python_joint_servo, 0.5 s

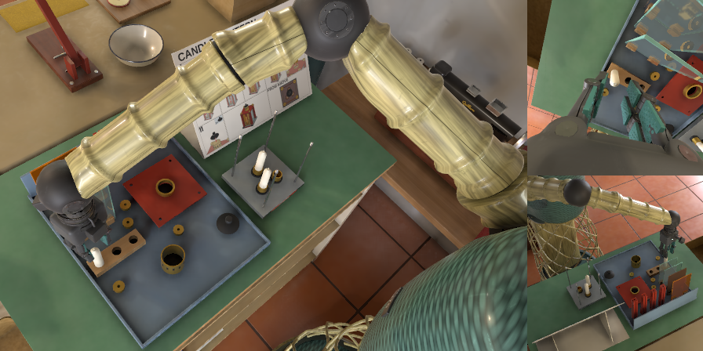R joints 117 -6 50 82 -51 -58 64, 731 226 149, -1 -1 -100, 3 -100 1, 35. Torso joints 725. Base. Camera 356 394 1056, 19 -50 -85, -79 -59 17
arm.servo_j([2.037, -0.103, 0.871, 1.435, -0.890, -1.011, 1.121])
arm.gripper.move(0.035)
torso.move(0.725)
base.move(0.000, 0.000, 0.000)

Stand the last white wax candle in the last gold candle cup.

arm.servo_j([2.001, -0.113, 0.843, 1.441, -0.920, -0.951, 1.140])
